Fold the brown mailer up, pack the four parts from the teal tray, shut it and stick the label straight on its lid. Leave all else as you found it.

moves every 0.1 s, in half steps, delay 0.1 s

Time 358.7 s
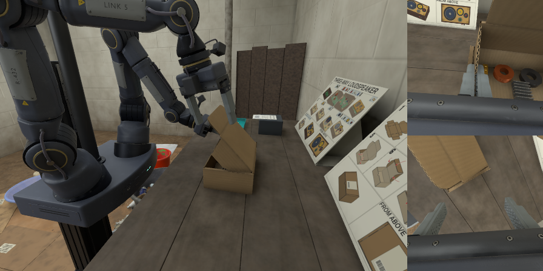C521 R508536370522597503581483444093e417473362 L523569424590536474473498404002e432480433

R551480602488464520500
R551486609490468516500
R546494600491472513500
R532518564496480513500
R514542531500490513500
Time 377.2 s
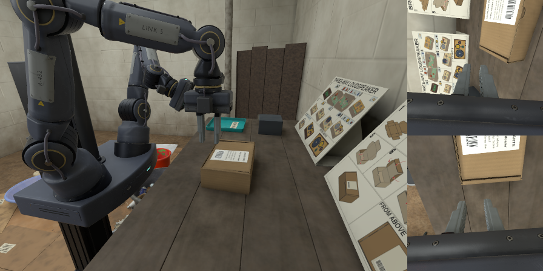C521 R502552372500600500596500471028e426475364 L501544428583550474452587514014e432478509

L497500499
hold
hold
hold
hold
hold
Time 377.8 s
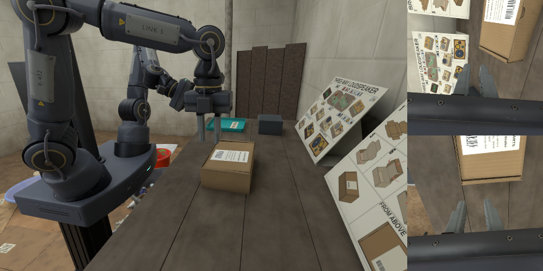C521 R502552372500600500596500471028e426475364 L501545428583550474452587514014e432477509

hold
hold
hold
hold
hold
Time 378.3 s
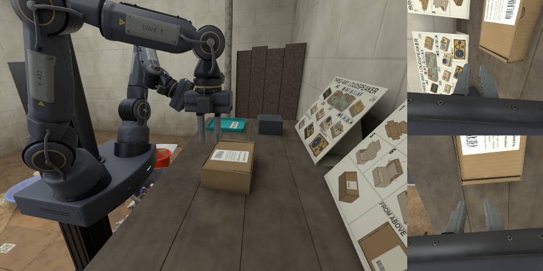C521 R502552372500600500596500471028e426475364 L501544428583550474452587514014e432477509

done
